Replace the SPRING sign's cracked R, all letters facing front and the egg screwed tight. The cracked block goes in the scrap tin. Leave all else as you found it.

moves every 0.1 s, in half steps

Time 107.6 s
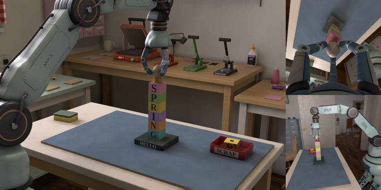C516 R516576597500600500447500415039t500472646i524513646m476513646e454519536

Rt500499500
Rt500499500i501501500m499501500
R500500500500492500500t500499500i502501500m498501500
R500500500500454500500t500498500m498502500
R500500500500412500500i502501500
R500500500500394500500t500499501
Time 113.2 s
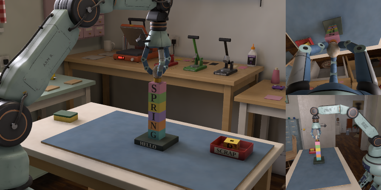C516 R515577597500600500488500599031t500477645i520511645m479513645e454519536

R503498499500608500500
R503498499500608500500
R503498499500610500500i475489486m523485486
R503498499500612500500
R504498498498610499500
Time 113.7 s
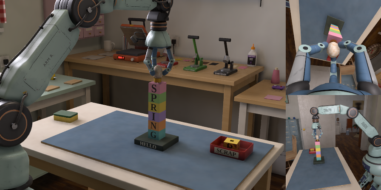C516 R515577597500600500579500561031t500476645i520511645m479513645e455519536

R502498497498610499500
R502498497500608500500
R502498497500610500500
R502498497500608500500
R501498498498610499500
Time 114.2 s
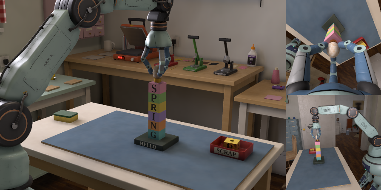C516 R515577597500600500592500462031t500476645i520511645m479512645e455519536

R501498498498608499500
R499498497500608500500
R499498497500610500500
R499498497500610500500
R499498497500610500500
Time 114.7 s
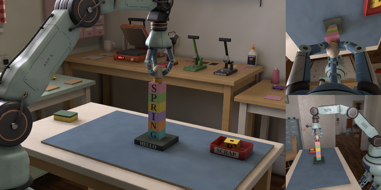C516 R516577597500600500514500401031t500476645i520511645m479512645e455519536

R498498499500610500500
R500498500498602499500
R500498500500562500500
R500498500500520500500
hold
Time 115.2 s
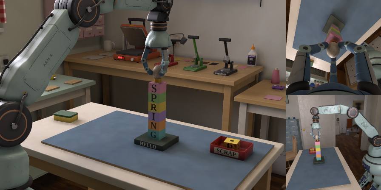C516 R516577597500600500447500415031t500477645i520511645m479512645e454519536

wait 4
R499496502
hold
hold
Rt500509496i487494494m513492494
Rt500499500i499500500m501500500
Rt500498500i502501500m498501500
Rt500497500i503501500m497501500
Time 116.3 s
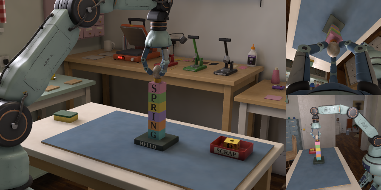C516 R516576597500600500447500415036t500474645i522513646m477514646e454519536

hold
hold
hold
hold
R501500498500476500500
R500500500500432500500t500499500i501501500
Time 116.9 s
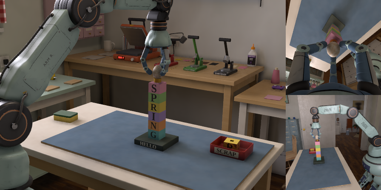C516 R516576597500600500454500411039t500473645i523513646m475514646e454519536

R500500500500400500500t500498501i502502501m499501501
R500500500500392500500t500497501i503502501
R500500500500392500500m498501500
R500500500500390500500
R500500500500392500500i501501500
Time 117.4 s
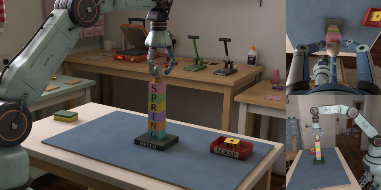C516 R516576597501600500558500419045t500470646i526515646m473515646e454519536

R500500500500392500500
R500500500499392502500
R500500500499392502500
R500500500502392501500t500499500
R500500500502390501500
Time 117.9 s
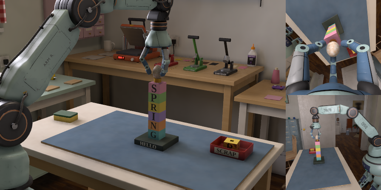C516 R515576597500600500600500509046t500469646i527515646m473515646e455519536

R500500500500390500500
R500500500500390500500
R500500500500392500500
R500500500500392500500
R500500500500390500500
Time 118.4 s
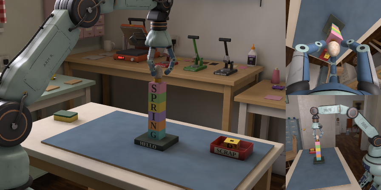C516 R516576597500600500552500585046t500469646i527515646m473515646e455519536

R500500500500392500500
R500500500500392500500
R500500500500392500500
R500500500500390500500
R500500500500390500500
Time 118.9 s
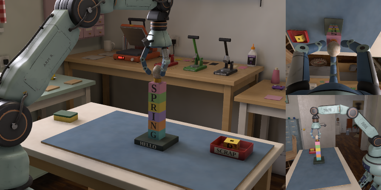C516 R516576597500600500443500582046t500469646i527515646m473515646e455519536

R500500500500392500500
R500500500500392500500
R500500500500390500500
R500500500500390500500
R500500500502392501500
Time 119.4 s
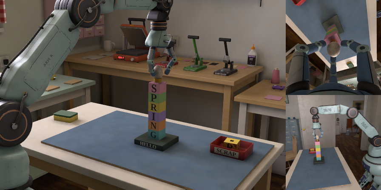C516 R516576597500600500400500504046t500469646i527515646m473515646e455519536

R500500500502390501500
R500500500500416500500
R500500500500460500500
hold
hold
hold
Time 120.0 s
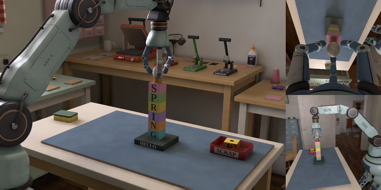C516 R516576597500600500415500447046t500469646i527515646m473515646e455520536

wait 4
Rt500511500i491495500m510495500
Rt500502500i496498499m504498499
Rt500509497i487492495m512493495
Rt500502499i497498499m503498499
R500500500t500510497i487493495m513493495
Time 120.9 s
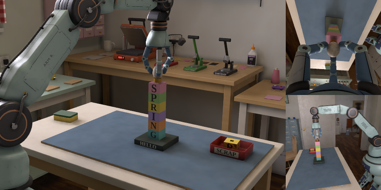C516 R515576597500600500415500447034t500475646i522512646m478513646e455520536

Rt500517494i479488490m521488490
R500500500500524500500t500515495i481489491m519489491
R500500500500568500500
R500500500498600499500
R500500500498608499500t500515494i480489490m519489491
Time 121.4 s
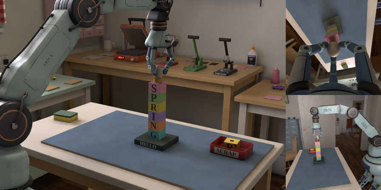C516 R515576597500600500401500489032t500476646i521512646m479512646e455519536

R500500500500608500500t500517492i478488488m522487488
R500500500500610500500t500519491i475486486m524486486
R500500500500610500500t500520490i474486484m525485485
R500500500500608500500
R500500500500610500500i474486485
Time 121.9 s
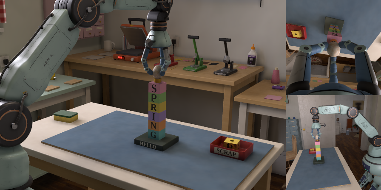C516 R515577597500600500449500586031t500477646i521512646m479512646e454519536

R500500500500608500500
R500500500500608500500
R500500500500610500500
R502500501500610500500
R502500501500610500500
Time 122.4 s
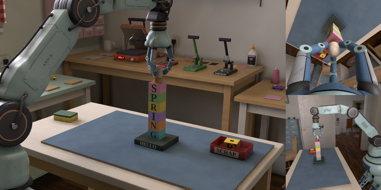C516 R515577597500600500548500588031t500477646i521512646m480512646e454519536

R502500501500610500500
R502500501500610500500
R502500501500610500500
R502500501500610500500
R503500499500608500500
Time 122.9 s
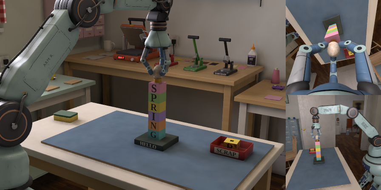C516 R515577597500600500600500503031t500477646i521512646m479512646e455519536

R503500499500610500500
R503500499500610500500i473487485m525486486
R501500498500610500500
R501500498500610500500
R501500498500608500500
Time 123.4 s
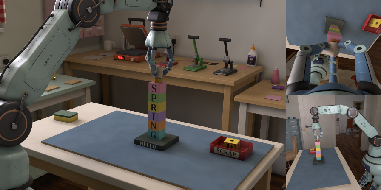C516 R515577597499600500552500415031t500477646i521512646m479512646e455519536

R501500498498610499500
R501500498498608499500
R501500498500608500500
R501500498500610500500
R501500498500584500500
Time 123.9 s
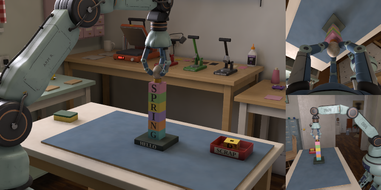C516 R515577597500600500455500410031t500477646i520512646m479512646e455519536

R500500500498540499500
Rt500517492i477489487m523488487
R501500498500500500500t500515493i479490489m521490489
Rt500513494i481491491m519491491
Rt500507497i490495496m510495496
Rt500501500i500499500m501500500
Rt500498500i502501500m499501500
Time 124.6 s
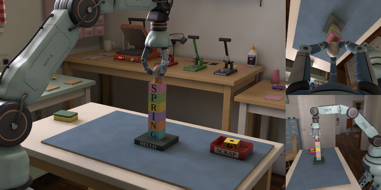C516 R516577597500600500447500415034t500475646i521513646m478513646e455519536

R500502500t500497500i503502500m497502500
Rt500497500i503502500
Rm498501500
Rt500498500i502501500
Rt500498500i502501500m499501500
R500500500500476500500t500498500m499501500
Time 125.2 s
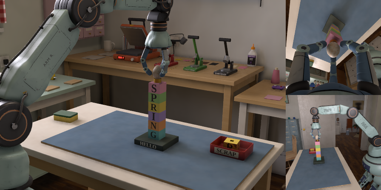C516 R516577597500600500447500415042t500471646i525515646m475515646e455519536

R500500500500432500500t500498500m499501500
R500500500500402500500i501500500
R500500500500392500500
R500500500500392500500m499500500
R500500500500392500500
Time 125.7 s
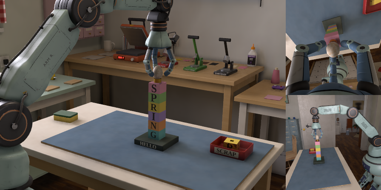C516 R516577597500600500529500404045t500469646i526515646m474515646e454519536

R500500500502390501500
R500500500502390501500
R500500500500390500500
R500498500500392500500
R500500500500392500500
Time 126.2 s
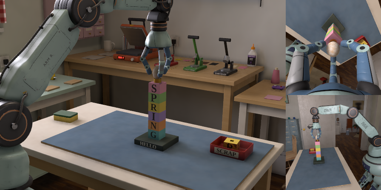C516 R516577597500600500597500477046t500469646i527515646m473515646e454519536

R500500500500390500500
R500500500500390500500
R500500500500392500500
R500500500500390500500
R500500500500390500500
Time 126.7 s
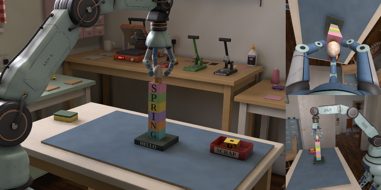C516 R516577597500600500569500573046t500469646i527515646m473515646e454519536

R500500500500390500500
R500500500500390500500
R500500500500392500500
R500500500500392500500
R500500500500390500500
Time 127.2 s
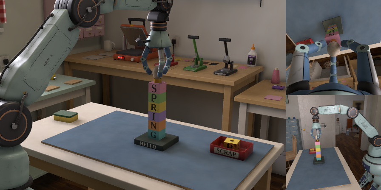C516 R516577597500600500472500596046t500469646i527515646m473515646e454519536

R500500500500390500500
R500500500500392500500
R500500500500390500500
R500500500500390500500
R500500500500392500500
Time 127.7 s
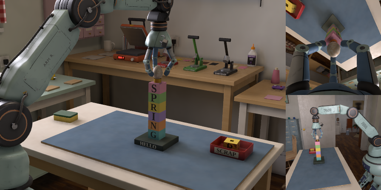C516 R516577597500600500403500523046t500469646i527515646m473515646e455519536

R500500500500392500500
R500500500500390500500
R500500500502416501500
R500500500502460501500
hold
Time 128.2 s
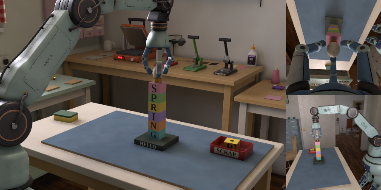C516 R516577597499600500415499447046t500469646i527515646m473515646e455519536

hold
Rt500505500i495497500m505498500
Rt500502500i498499500m502499500
Rt500508497i489494496m511494496
Rt500504500i496498500m504498500
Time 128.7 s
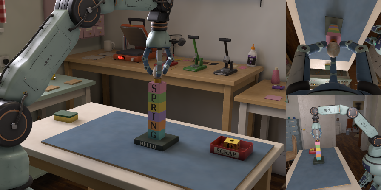C516 R516577597499600500415500447037t500473646i522513646m477513646e455519536

Rm498501501
Rt500502499i494497498m506496498
Rt500511495i484491492m517490492
Rt500512495i483490491m519489491
R500500500501508498500
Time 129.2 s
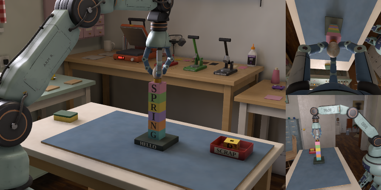C516 R516577597499600500415500447032t500476645i520511645m479512646e455519536

R500498500500544500500
R500498500500584500500t500511495i483491491m518490491
R502500501498602499500t500513494i481491490m519489490
R500498500498606499500t500515493i478489488m521487488
R500498500500604500500t500517492i476488486m523485486
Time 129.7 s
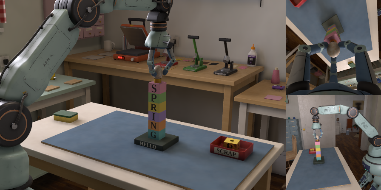C516 R515577597500600500402500517032t500476645i521511645m479513646e454519536

R500498500500604500500
R500498500500606500500
R502498501500604500500
R502498501500604500500
R502498501500606500500
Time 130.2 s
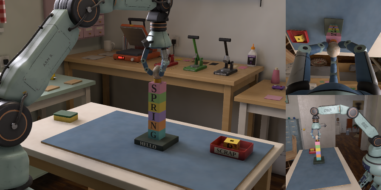C516 R515577597500600500461500592032t500476645i521511645m480513645e454519536

R503498499500606500500
R503498499500604500500i475489486
R501498498500604500500
R501498498500606500500
R503498499500606500500
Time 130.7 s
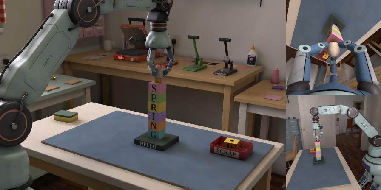C516 R515577597500600500557500582032t500476645i521511645m480513645e454519536

R503498499500606500500
R501498498500604500500
R501498498500604500500
R501498498500606500500
R501498498500606500500
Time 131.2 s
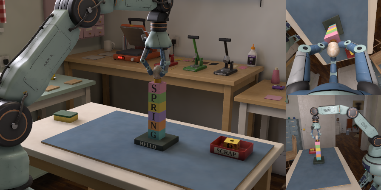C516 R515577597500600500600500497031t500476645i521511645m479512645e455519536

R501498498500606500500i475490486
R501498498498604499500
R501498498498604499500
R501498498500604500500
R501498498501606498500
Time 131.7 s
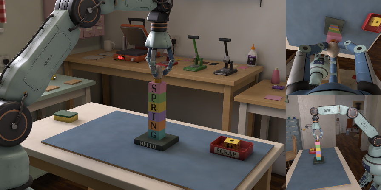C516 R516577597500600500551500414031t500476645i520511645m479512645e455519536

R498498499500598500500
R498498499500560500500
R500498500500522500500
hold
hold
